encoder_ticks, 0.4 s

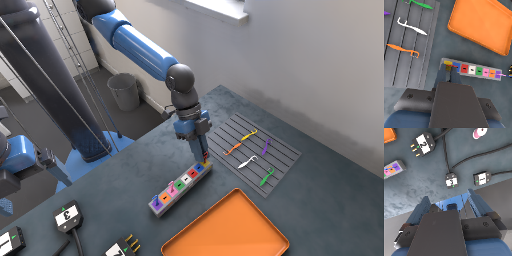R joints -21 18 86 0 -103 21, 511 -46 178, 0 0 -100, 0 -100 0, 94. L joints 17 4 74 15 -48 -10, 551 312 49, 54 -4 -84, 20 -96 18, 13. Torso joints 814. Camera 806 119 547, -55 35 -76, 55 84 -1
1804,2249,3022,2048,872,2292,94,2239,2095,2890,2222,1497,1939,13,814

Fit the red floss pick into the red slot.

1804,2249,3022,2048,872,2292,94,2239,2097,2888,2221,1498,1939,0,814
